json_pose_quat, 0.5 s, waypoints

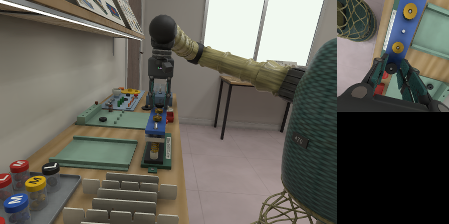R 594 -179 137, -1 -1 -100, 100 -7 -1, 33. Base. Camera 616 494 315, -8 -95 -30, -100 6 7
{"arm": {"position": [0.594, -0.179, 0.137], "rotation": [0.000, 0.731, 0.682, -0.006], "gripper": 0.033}, "base": [0.000, 0.000, 0.000]}

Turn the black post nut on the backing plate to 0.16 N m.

{"arm": {"position": [0.584, -0.183, 0.138], "rotation": [0.002, 0.733, 0.680, -0.001], "gripper": 0.031}, "base": [0.000, 0.000, 0.001]}
